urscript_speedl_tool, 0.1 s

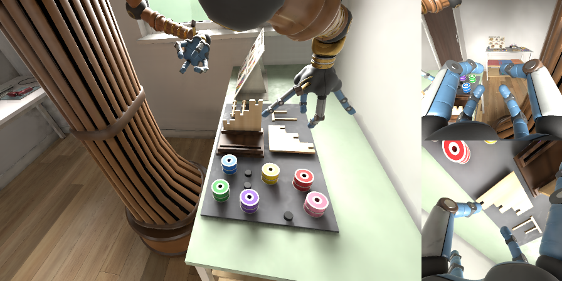R 291 435 576, -1 100 0, 5 0 100, 65, tips 0 -43 178, 146 0 157, 0 42 179, -140 0 163. L -121 294 821, -18 0 -98, -70 -71 12, 55, tips 0 38 179, 37 0 179, 0 -37 179, -37 0 179. Base. Camera 602, -7 66 75, 99 11 0

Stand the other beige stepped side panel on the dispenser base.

speedl(in_tool([-0.050, -0.029, 0.181, -0.06, 0.05, 0.26]), a=5) # right
rq_move(170) # right
set_thumb([0.000, 0.000, 0.000]) # right
set_index([0.000, 0.000, 0.000]) # right
set_middle([0.000, 0.000, 0.000]) # right
set_ring([0.009, 0.000, 0.008]) # right
speedl(in_tool([0.000, 0.000, 0.000, 0.00, 0.00, 0.00]), a=5) # left
rq_move(182) # left
set_thumb([0.000, 0.000, 0.000]) # left
set_index([0.000, 0.000, 0.000]) # left
set_middle([0.000, 0.000, 0.000]) # left
set_ring([0.000, 0.000, 0.000]) # left
set_base([0.000, 0.000, 0.00])
